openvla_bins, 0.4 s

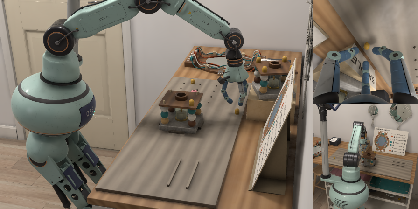R 320 -18 1902, 13 91 40, -23 -37 90, 38, tips 0 -27 147, 24 14 147, -24 14 146. Base. Camera 1640, -3 -91 -42

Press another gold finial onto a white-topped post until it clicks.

128 142 133 128 128 128 51 128 132 128 124 125 128 131 126 128 128 128 128
